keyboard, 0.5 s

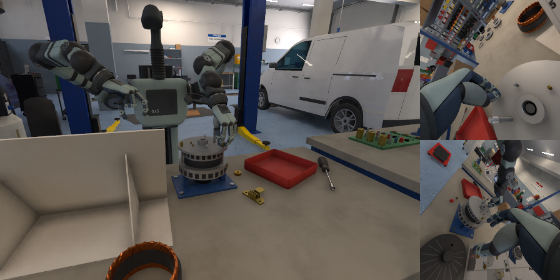R -238 141 658, 21 98 -3, 97 -21 -11, 57, tips 13 5 105, 20 75 106, 5 74 106, -8 34 55. L 39 221 616, -1 100 -1, -49 0 87, 0, tips 17 -34 103, 17 -41 104, 3 -46 105, -11 -39 102. Base. Camera 384, 0 33 95, 100 -1 0

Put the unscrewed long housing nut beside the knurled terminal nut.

R> x1 L> a1 s1 q3 thumb -1 -2 0 index 0 3 -2 middle 0 -3 2
